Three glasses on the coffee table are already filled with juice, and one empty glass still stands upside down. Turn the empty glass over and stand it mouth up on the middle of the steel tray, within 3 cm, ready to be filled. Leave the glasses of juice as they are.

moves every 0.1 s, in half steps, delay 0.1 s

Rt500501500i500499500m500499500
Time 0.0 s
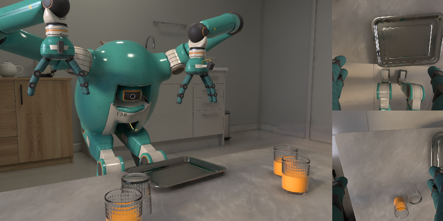C506 R425506459500600499587500549126t500425646i512574647m488574647e360461493 L530517515500600499413499450126t500575645i512426647m488426647e573440573

R514508493498504501500t500509500i500495500m500495500
R538522483496508500500t500505500
R562536471493514499500t500504500i500496500m500496500
R574542465493518499500t500503500i500496500m500496500
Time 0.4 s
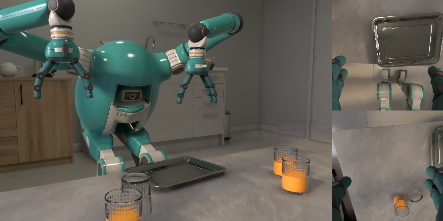C506 R431510457500600497589501546120t500431646i512569647m488569647e363462491 L530517515500600499413499450126t500575645i512426647m488426647e573440573

R582546463491520500500t500503500i500496500m500496500
R584548462490520498500
R584548462487522497500t500501500
R581548461487524497500t500511503i500491502m500491502e574516465
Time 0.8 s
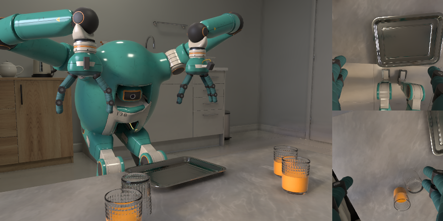C506 R448519448499600491595503531113t500434646i512565647m488565647e377465481 L530517515500600499413499450126t500575645i512426647m488426647e573440573

R581550461487526497500t500502500i500498500m500498500e581512470
R581552461486526498500t500510501i500491501m500491501
R580552462484528499500t500498499i500501499m500501499
R576552464484532499500t500495499i500504499m500504499
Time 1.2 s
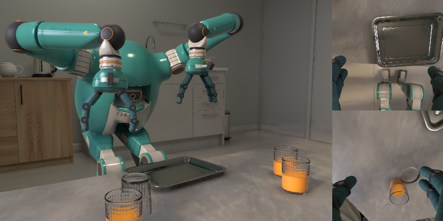C506 R466530439497598482599505512100t500441647i512558648m488558648e394468474 L530517515500600499413499450126t500575645i512426647m488426647e573440573

R571550467483532497500
R561546469483532497500t500496499
R547542474483534497500
R538538481483534497500
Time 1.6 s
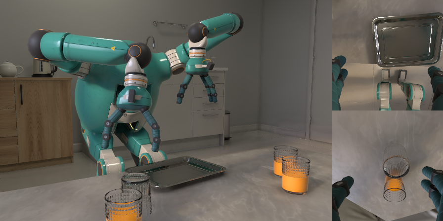C506 R480541432492596472599504487111t500435646i512563647m488563647e412475471 L530517515500600499413499450126t500575645i512426647m488426647e573440573

R526532485484532499500
R517528489484532499500
R508520494487524500500e524506504
R504510498
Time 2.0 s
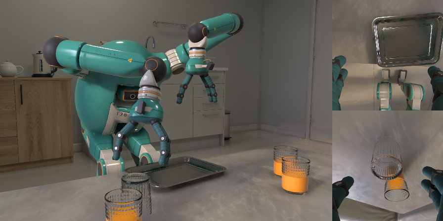C506 R485547429485592464593501464111t500436646i512563647m488563647e422480472 L530517515500600499413499450126t500575645i512426647m488426647e573440573

R502500499497502499500
hold
Rt500501500
R496514496t500510500i500492500m500492500
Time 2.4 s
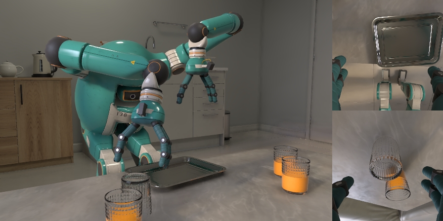C506 R485548429485591463592500462111t500436646i512563647m488563647e424480472 L530517515500600499413499450126t500575645i512426647m488426647e573440573

R490536489t500512500i500489500m500489500
R489550487i500489500m500489500
R492554488t500506500i500491500m500491500
R495550489t500504500i500496500m500496500
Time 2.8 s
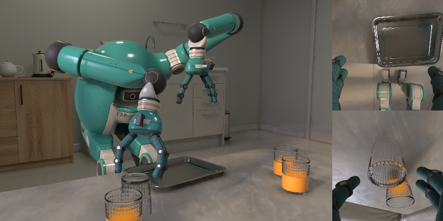C506 R483555426485591463592500462089t500447646i512553647m488553647e424483472 L530517515500600499413499450126t500575645i512426647m488426647e573440573

R496540493t500500499i500500499m500500499
R498526496t500502500i500493500m500493500
Rt500499500i500498500m500498500
Rt500505500i500494500m500494500
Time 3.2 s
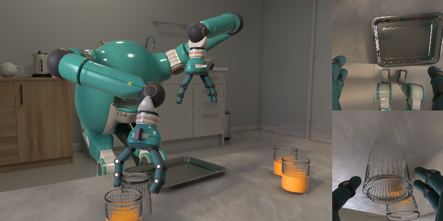C506 R482563425485591463592500462083t500449646i512548647m488548647e424488472 L530517515500600499413499450126t500575645i512426647m488426647e573440573

Rt500517499i500488500m500488500
Rt500500499i500499500m500499500 Lt500499500i500501500m500501500
Rt500501500i500495500m500495500 L502500490499500503500t500491500i500509500m500509500
Rt500499500i500497500m500497500 L504500478496498504500t500494502i500503501m500503501e511522495
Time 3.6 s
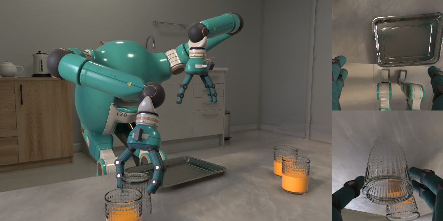C506 R482563425485591463592500462070t500455645i512542647m488542647e424488472 L530517515500600499413499450126t500574646i512427647m488427647e573440573

Rt500511500i500489499m500489499 L507500465493498508500t500489503i500508502m500508502e514530493
Rt500520498i500483498m500483498 L509500455490496512500t500498499i500504499m500504499
Rt500521497i500483497m500483497 L508500449488496513500i500503499m500503499
Rt500523496i500480497m500480497 L510500444487496513500t500501498i500501499m500501499
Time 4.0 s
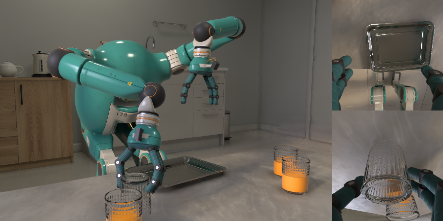C506 R483563425485591462592500462065t500457646i512539647m488539647e424488472 L531517506493600494415491449112t500565647i512436648m488436648e575445572

Rt500523496 L510502439485496514500t500499499i500501499m500501499
L509502437484496517500t500493502i500507501m500507501
L510500439484496517500t500498500i500502500m500502500
L511500441484494517500t500492501i500506501m500506501e502518490
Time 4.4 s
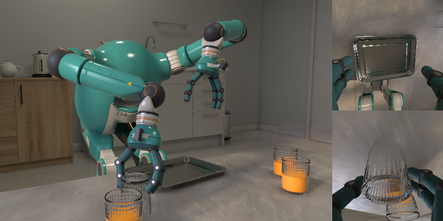C506 R483563425485591463592500462064t500457646i512538647m488538647e425488472 L533517493482597483418475448107t500563646i512439647m488439647e576450569

R501488502501500497500 L509500442486494516500t500502499i500498499m500498499
R501466506504500494500e485476496 L508502445486496516500
R504450507506498486500 L509500446484496517500
R505448506509496473500 L508500449484494517500i500498500m500498500
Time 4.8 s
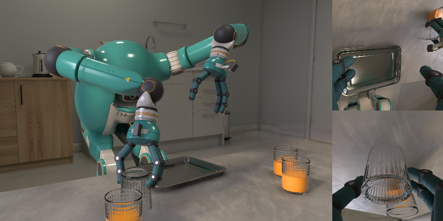C506 R483558426488593464592497462064t500457646i512538647m488538647e423486472 L534517480471592472424460449107t500563646i512438647m488438647e576454567

R504454503512496467500 L506502450484494517500
R505456502513496464500 L505502453483494515500
R510458502513496464500 L507502456484494517500
R509458500513496464500 L505502457484496517500
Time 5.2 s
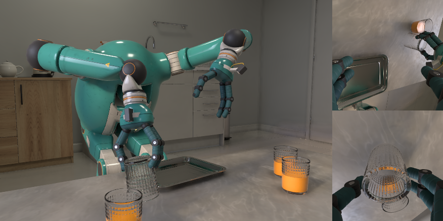C506 R485549427512595472591478464063t500457646i512537647m488537647e411482471 L536517470462584461432446451110t500564646i512437647m488437647e577461564

R511460499513496464500 L503502458484496517500
R513460498512496465500 L504502460484494517500
R515462499512496465500e464498505 L504502462484494517500
R516464496513496464500 L503502465486496516500
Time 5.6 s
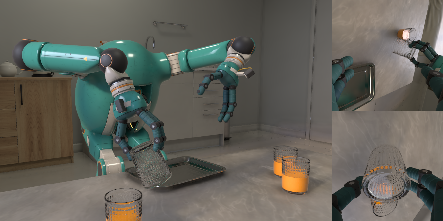C506 R488541427537591481583458464063t500457646i512537647m488537647e400482472 L536517460453573450441432456110t500564646i512437647m488437647e577468562

R516466496513496464500 L504502467486496516500
R516468496513496464500 L502502468484494517500
R518470495512496465500 L501502470484494517500
R521472496512496465500 L500502473484494517500
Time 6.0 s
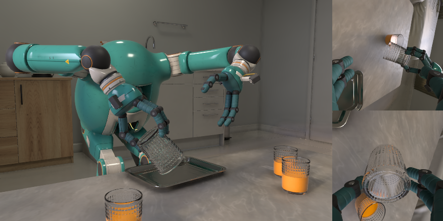C506 R492533426560579490571441461063t500457646i512537647m488537647e394484473 L537517453447561441452421462110t500564646i512437647m488437647e578476561

R522474495513496464500 L498504474484496517500
R523476497513494464500 L499504476484496517500e498534496
R522478495513496464500 L498502479486494516500e499534498
R524480495513496464500 L499502480486494516500e498540501
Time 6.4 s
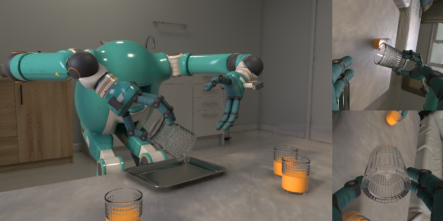C506 R497528426579561499555428458063t500457646i512537647m488537647e393490473 L536518447442547434463412470110t500564646i512437647m488437647e577484560

R527484495512496465500 L498504483484496517500e496550502
R528486497512496465500 L496502484484496517500e494558505
R526490498513496464500 L496502487485494519500e491564504
R526492498512496462500 L496502488485494519500e489564505
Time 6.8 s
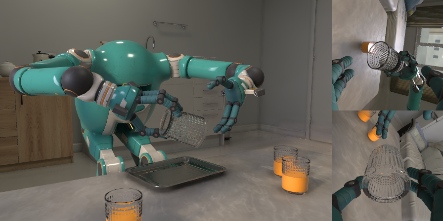C506 R503524425592538507537420452063t500457646i512537647m488537647e396500474 L536518444439532427476405479110t500564646i512437647m488437647e576494560

R529496499512496462500 L496504491486496516500e487562504
R529498499512496465500e554568518 L494504492486496516500e485556505
R521498498510498475500e547554517 L496502496488496513500e489538505
R509502500505498488500
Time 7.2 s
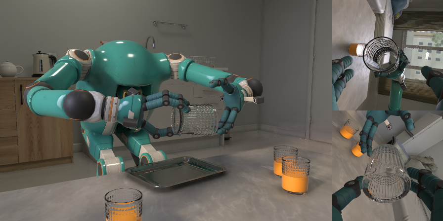C506 R509522425598512512517417446063t500457646i512537647m488537647e404513477 L535518442439517423488401488110t500564646i512437647m488437647e574506561

hold
R501498502499500498500
R501498502
Lt500499500
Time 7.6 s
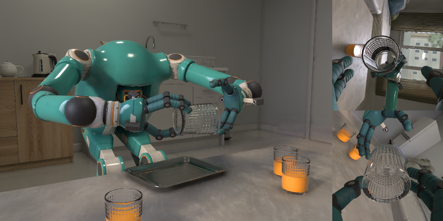C506 R510523425599509513515417445063t500457646i512537647m488537647e408516478 L535518442439515422489401489110t500564646i512437647m488437647e573509562

L499506489497504504500t500494500i500505500m500505500
L499516471496512511500e446530455
L496526462496518513500t500496500e422526434
L485522465496516513500t500498500i500505500m500505500e420506430
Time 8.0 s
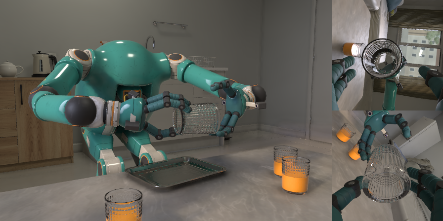C506 R510522425599509513515417446063t500457646i512537647m488537647e407516478 L534520438434511426494401491101t500559646i512441647m488441647e568511557

L474512466496512511500i500505500m500505500e420484435
L467508470498508505500t500499500i500505500m500505500e421470437
L464508473499504503500t500498500i500505500m500505500e436472452
L470504479t500497500i500505500m500505500e458478470
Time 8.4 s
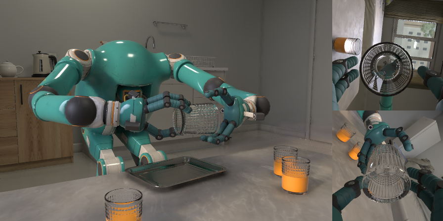C506 R510522425599509513515417446063t500457646i512537647m488537647e407516478 L528523431427504432500400494095t500558646i512446647m488446647e550509543

L486502489t500496500i500505500m500505500e480490488
L496498496t500496500i500505500m500505500e494496496
L500500500t500496500i500505500m500505500
Lt500496500i500505500m500505500
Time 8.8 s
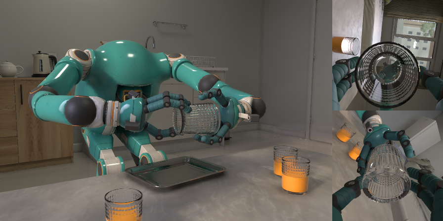C506 R510522425599509513515417446063t500457646i512537647m488537647e407516478 L525523429427504432500400494085t500554646i512451647m488451647e545507539

Lt500496500i500505500m500505500
Lt500496500i500505500m500505500
Lt500496500i500505500m500505500
Lt500496500i500505500m500505500
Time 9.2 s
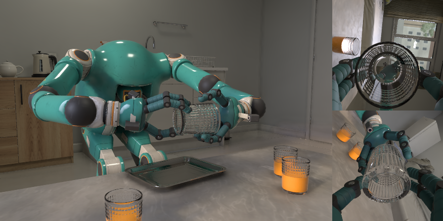C506 R510522425599509513515417446063t500457646i512537647m488537647e407516478 L525523429427504432500400494075t500549646i512457647m488456647e545507539

Lt500496500i500505500m500499500
Lt500496500i500505500m500499500
Lt500499500i500501500m500501500
Lt500491499i500508499m500509499
Lt500482498i500515498m500516498
Lt500477497i500519497m500519498
hold
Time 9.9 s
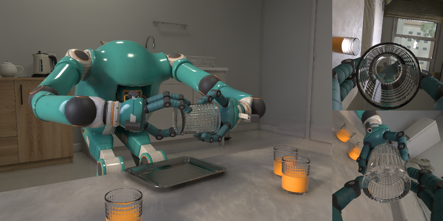C506 R510522425599509513515417446063t500457646i512537647m488537647e407516478 L525523429427504432500400494067t500544645i512460646m488459646e545507539

Lt500477496i500520497m500520497
R500500500t500516498i500488498m500488498
R499500498t500504500i500497500m500497500
R495500498t500499500i500501500m500501500
R481500494t500498500i500502500m500502500
R466500490t500497500i500504500m500504500 L504500503499502498500
R450502485t500495500i500507500m500507500 L512500510498506487500
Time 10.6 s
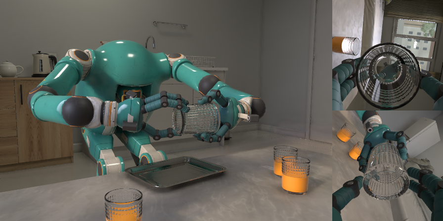C506 R508522424599509513515417446068t500454646i512539647m488539647e407516478 L525524429427505432500400494067t500544645i512461646m488459646e545507539

R441502480t500487500i500516500m500515500 L513498521496510475500
R431502479t500481500i500522500m500522500 L511500530495514469500
R431502479t500486500 L505506538496516466500
R436502480m500511499 L497504544496516466500
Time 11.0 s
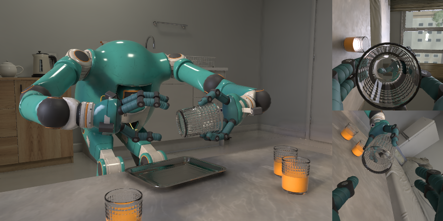C506 R494523420599509512515417445099t500440646i512556647m488556648e401516478 L527524434424517438481402497067t500544645i512461646m488459646e550506542

R454500485 L497508551497514468500
R477500494 L493510557495516469500e563500549
L488512562495516467500e560492548
R500500500 L487514567496516466500
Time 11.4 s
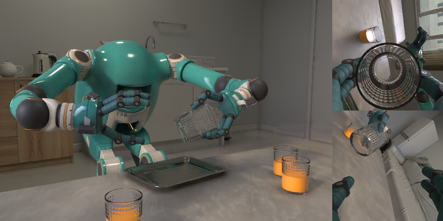C506 R486523418599509513515417445110t500436646i512563647m488563647e397515478 L526527446424535445457410504067t500544645i512461646m488459646e563507551

L484514571496516466500
L480518572496516466500
R500500500 L479518573497516468500
L479520573497516468500
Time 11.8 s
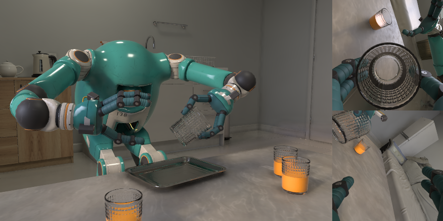C506 R486523418599509513515417445110t500436646i512563647m488563647e397515478 L523531461430552452436424512067t500544645i512461646m488459646e574505561

L479522573495516469500
L477524574495518467500
L478524572496518466500e522466527
L478524567496516466500
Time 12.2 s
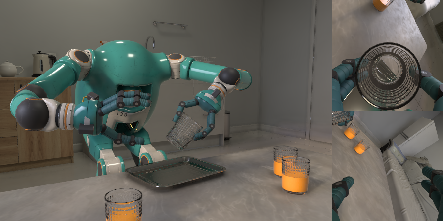C506 R486523418599509513515417445110t500436646i512563647m488563647e397515478 L518537477439567457421443523067t500544645i512461646m488459646e582500570

L477526565496514466500
L478530563499516467500
L480530557497516468500
L482532549496516466500
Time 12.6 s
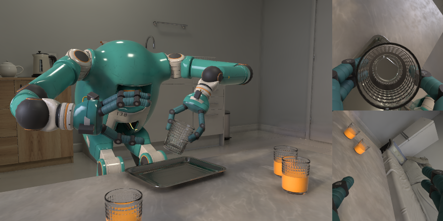C506 R486523418599509513515417445110t500436646i512563647m488563647e397515478 L514543491454580461412465534067t500544645i512461646m488459646e585494573

L482534545496516466500
L485534537496516466500
L488534529497514468500
L492536520498512474500
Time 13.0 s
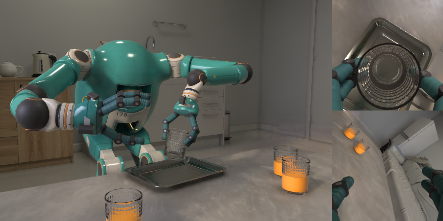C506 R486523418599509513515417445110t500436646i512563647m488563647e397515478 L511551500471588463411489544067t500544645i512461646m488459646e584493571

L493532513499508480500e490502480
L496518506499504489500
hold
hold
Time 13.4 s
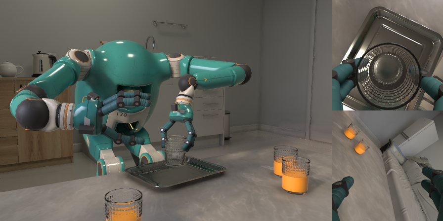C506 R486523418599509513515417445110t500436646i512563647m488563647e397515478 L510556502480591463413501549067t500544645i512461646m488459646e581494567

hold
L500510500
L500522500
L500528500
L500526500
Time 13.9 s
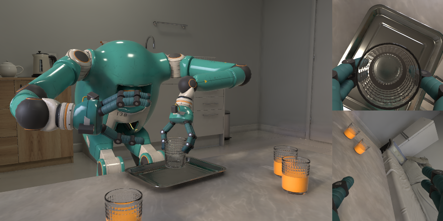C506 R486523418599509513515417445110t500436646i512563647m488563647e397515478 L510559502480591463413500549067t500544645i512461646m488459646e581495567

L500524500
L500520500
L500514500
L501510502
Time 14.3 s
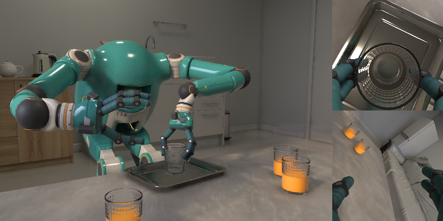C506 R486523418599509513515417445110t500436646i512563647m488563647e397515478 L510564502480591463413500549067t500544645i512461646m488459646e581499568

L500506500
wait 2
L501502502t500482498i500515498m500515498
L501500502t500494500i500505500m500505500
Lt500501500i500499500m500499500
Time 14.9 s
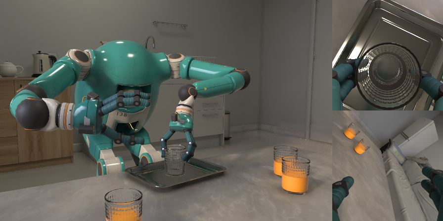C506 R486523418599509513515417445110t500436646i512563647m488563647e397515478 L510565502480591463413501549067t500544645i512461647m488459646e580500568

L500496500t500502500i500498500m500498500
L501480502t500503500i500497500m500497500
L502458504t500504500i500496500m500496500
L504436507t500512500i500486500m500488500e512456505
L507422510t500517500i500479500m500481500
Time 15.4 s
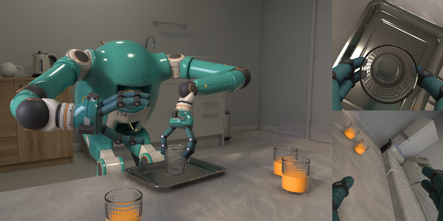C506 R486523418599509513515417445110t500436646i512563647m488563647e397515478 L511561502480591463413501549074t500548645i512457647m488456647e581497568

L510414515t500516500i500480500m500481500
L510414520t500511500
L510422520
L511438517e509456518
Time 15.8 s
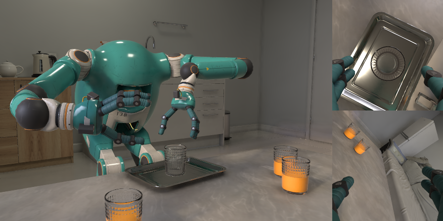C506 R486523418599509513515417445110t500436646i512563647m488563647e397515478 L512543505480591463413501549112t500565646i512436647m488437647e584486571

L507464510
Lt500499500
hold
hold
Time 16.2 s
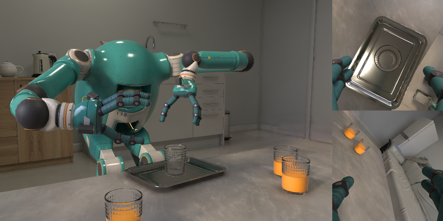C506 R486523418599509513515417445110t500436646i512563647m488563647e397515478 L514534508480591463413500549115t500567646i512435647m488435647e586480574

hold
hold
hold
hold
